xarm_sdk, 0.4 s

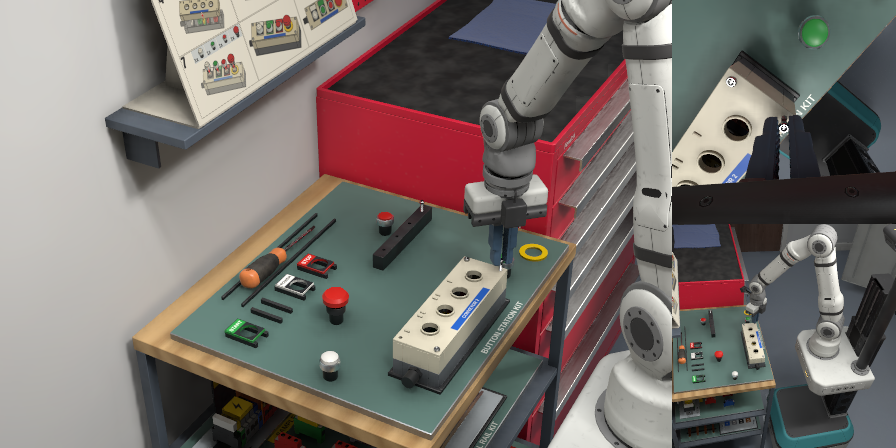R 365 -193 904, 1 -1 -100, -73 -69 0, 8. Base. Camera -116 1024 1799, 45 -71 -54, -85 -52 -3
arm.set_servo_cartesian([364.7, -193.0, 904.1, -179.9, -0.6, -46.6])
arm.set_gripper_position(58)
base.move(0.0, 0.0, 0.0)

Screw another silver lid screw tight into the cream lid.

arm.set_servo_cartesian([364.6, -192.6, 891.5, -179.9, -0.7, -46.6])
arm.set_gripper_position(4)
